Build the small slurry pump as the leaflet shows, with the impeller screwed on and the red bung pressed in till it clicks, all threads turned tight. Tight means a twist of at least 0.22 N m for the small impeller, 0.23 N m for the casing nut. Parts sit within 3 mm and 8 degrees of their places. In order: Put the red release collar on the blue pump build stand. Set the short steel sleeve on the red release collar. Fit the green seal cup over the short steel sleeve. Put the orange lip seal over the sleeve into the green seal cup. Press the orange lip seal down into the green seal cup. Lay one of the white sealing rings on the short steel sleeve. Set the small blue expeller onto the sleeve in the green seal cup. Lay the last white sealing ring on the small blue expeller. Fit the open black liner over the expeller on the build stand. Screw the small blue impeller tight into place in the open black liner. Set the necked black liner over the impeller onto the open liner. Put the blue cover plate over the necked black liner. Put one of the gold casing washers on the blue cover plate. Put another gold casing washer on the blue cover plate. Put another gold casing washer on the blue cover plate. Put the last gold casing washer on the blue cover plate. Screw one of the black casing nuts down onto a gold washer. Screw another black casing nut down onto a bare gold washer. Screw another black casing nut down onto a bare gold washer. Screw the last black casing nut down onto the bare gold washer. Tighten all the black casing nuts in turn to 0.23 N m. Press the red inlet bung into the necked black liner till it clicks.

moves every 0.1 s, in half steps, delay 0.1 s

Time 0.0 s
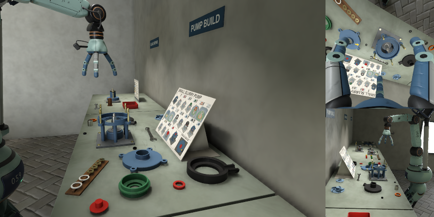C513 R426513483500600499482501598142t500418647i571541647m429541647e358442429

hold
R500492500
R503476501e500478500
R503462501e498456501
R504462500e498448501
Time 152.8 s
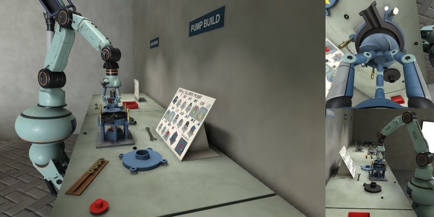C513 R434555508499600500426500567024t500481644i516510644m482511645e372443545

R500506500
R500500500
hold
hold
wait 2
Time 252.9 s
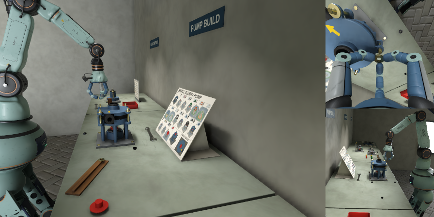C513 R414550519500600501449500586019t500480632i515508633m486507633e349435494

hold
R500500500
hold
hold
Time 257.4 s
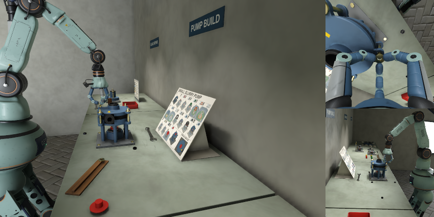C513 R414556521500600500449500586019t500481632i516508633m486507632e352436495

R499502498
R498502496
hold
hold
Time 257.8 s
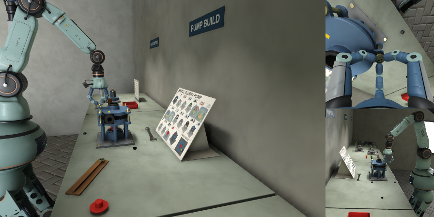C513 R414556520500600500449500586019t500482632i516508633m485507633e352436495

hold
hold
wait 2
R500502500i490493493m511495494
R500504500
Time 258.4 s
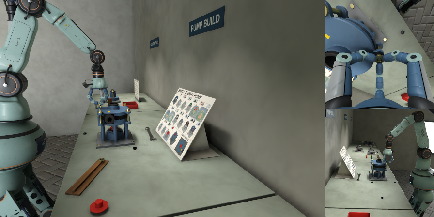C513 R414557520500600500449500586019t500482632i515508632m485508633e352436495

R500508500
R500510500
R500512500
R500512500
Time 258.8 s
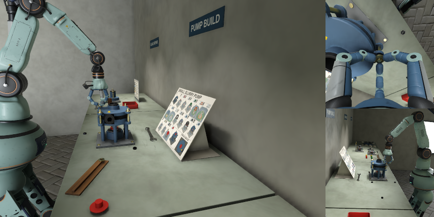C513 R414559520500600500449500586019t500482632i515508632m486508634e354437496

R500512500
R500508500
R500498500
R500498500
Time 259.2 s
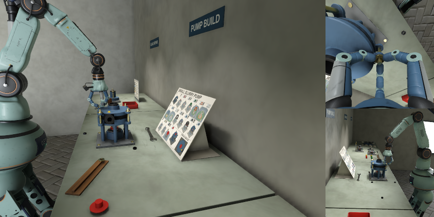C513 R414560520500600500449500586019t500481632i515507632m486509634e354437496

Ri490495493m510493492
hold
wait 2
Rt500505497i492496495m508494494
Rt500502499i497498499m503498498
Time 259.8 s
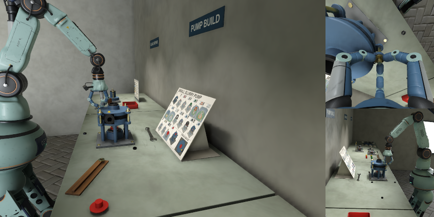C513 R414560520500600500449500586019t500481632i515507632m486509634e354437496

Rt500499500i501500500m499500500
Rt500497500i503502500m497502500
Rt500495500i505503500m495503500
Rt500494500i507505500m492505499
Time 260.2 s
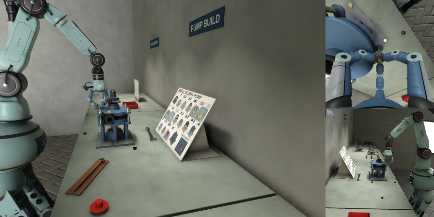C513 R414560520500600500449500586022t500480632i516508632m485510633e354437496

Ri505504500m494503499
hold
Rt500500501
Rt500500501
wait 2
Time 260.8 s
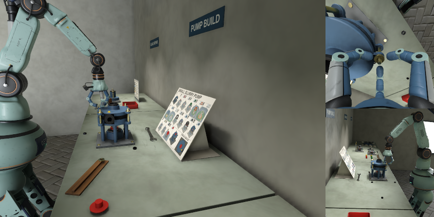C513 R414560520500600500449500586035t500475633i522512632m478513633e354437496

R500498500
R500494500
R500488500
R499478498
R500468496
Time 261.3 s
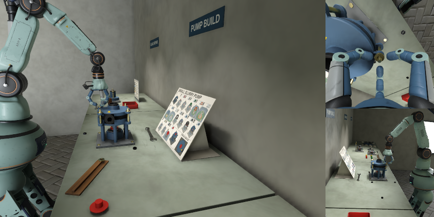C513 R414557520500600500449500586035t500475633i522512632m478513633e352436495

R504452485500506500500
R509440467500512500500
R518450439500516500500
R526474413500518500500
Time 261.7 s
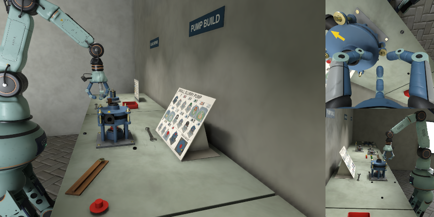C513 R416546513500600501455500590035t500475633i522512632m478513633e346434491

R532496399498520501500
R532512397498520501500
R531524400498520501500
R531532400497520499500
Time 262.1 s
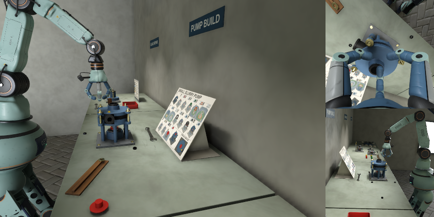C513 R422547490500600501470499595035t500475633i522512632m478513633e350435487

R531536400497520499500
R531534400497518499500
R530536402497518499500
R529540405500520500500
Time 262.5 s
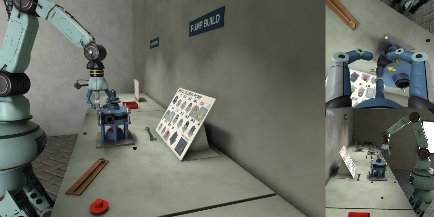C513 R428555469500600500483500599035t500475633i522512632m478513633e360439481

R529550405500520500500
R528558410497520499500
R525568420497520499500
R521580431497520499500
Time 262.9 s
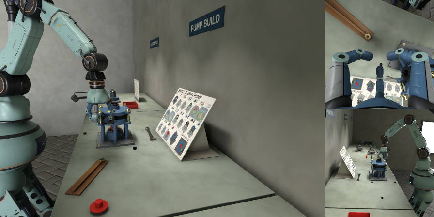C513 R434567449500600501499499600035t500475633i522512632m478513633e373446472

R516588449497518499500
R511592466497516499500
R507580481499514498500
R503562492499510498500
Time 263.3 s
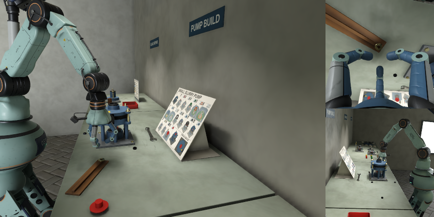C513 R436586441500600500511500599035t500475633i522512632m478513633e384457464

R499542498
R498524501
R500510500
hold
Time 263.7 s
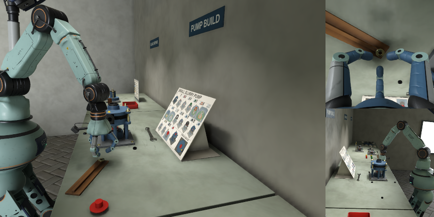C513 R436592440500600500513500599035t500475633i522512632m478513633e387460463

hold
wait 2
R500510500
R501522502501500502500
R503530501
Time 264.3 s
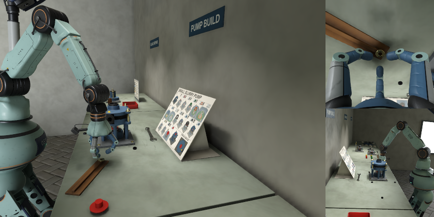C513 R436594441500600500513500599035t500475633i522512632m478513633e388462462

R500534500
R500526500
R500516500
hold
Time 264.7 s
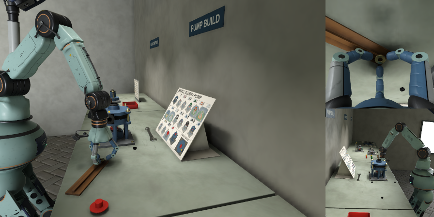C513 R437600440500600500513500599035t500475632i522512632m478513633e391465461

hold
hold
Rt500504501i496498500m504497500
hold
Ri496498500m504497500
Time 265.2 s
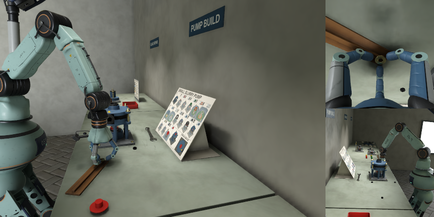C513 R436600440500600500513500599029t500478632i520511632m480511633e391465461

Rt500502501i496498500m504497500
Rt500502501i496498500m504498500
Rt500502501i496498500m504498500
Rt500503501i496498500m505498500
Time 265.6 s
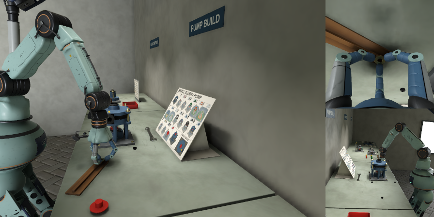C513 R437600440500600500513500599021t500481632i516509633m484509633e391465461

Rt500500501i500501500m501500500
Rt500499500i497499498m503499498
Rt500501499i495497497m505497496
Ri495497497
Rm504498498
R500500500i496498498
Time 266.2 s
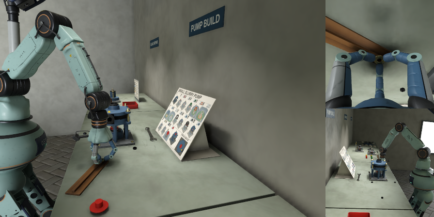C513 R437600440500600500513500599020t500481631i515509632m486508632e391465461

R500496500
R500488500
R500478500
R498466501
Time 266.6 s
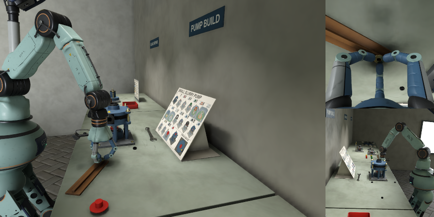C513 R437597440500600500513500599019t500480632i514508632m486508632e390464462

R498446505
R501426511500502500500
R502412523
R503406536500502500500t500503498i498497498m502497498
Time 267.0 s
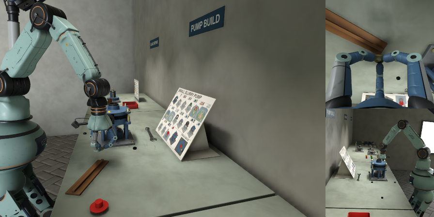C513 R437582443500600500514500599019t500480632i514508632m486508632e382455466

R505408553501504502500
R505416564
R509428575500502500500
R510438583500502500500
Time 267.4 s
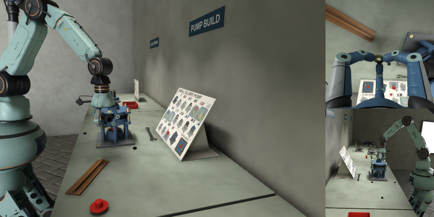C513 R438564457500600499516501599019t500480632i514508632m486508632e373446475

R510448592503502501500
R510456597503502501500
R511460599501504502500
R510462597
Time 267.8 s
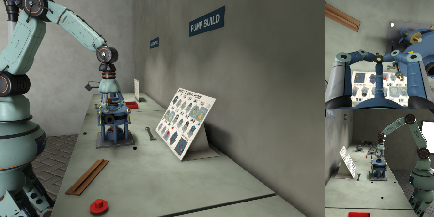C513 R441553477500600499519501598019t500480632i515508632m486507632e368443484

R512464601502502499500
R510464601502502499500i499497499
R511464599
R511464599503502501500
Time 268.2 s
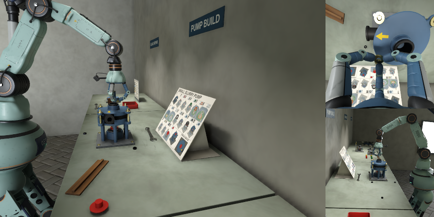C513 R443545499500600499520501598019t500480632i515508632m486507632e366442491

R512470601503504501500
R511480603
R510500597500502500500
R509520586
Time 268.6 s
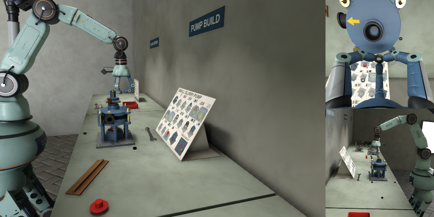C513 R446541521500600499522501597019t500480632i515508632m486507632e369444498

R507538558502502499500
R504544527t500504497m502499499
R502536508
R500522500
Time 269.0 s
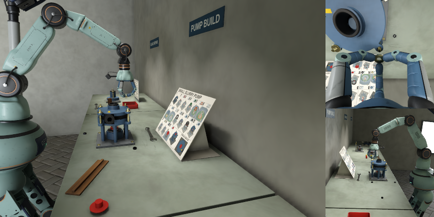C513 R447548530500600499523501597019t500480632i515508632m486507632e372447502

R499510498t500502500i496499499m503499499
Ri496500499m503499499
R500500500t500502503i497500501m503499501
Rt500503502i497499502m503499502
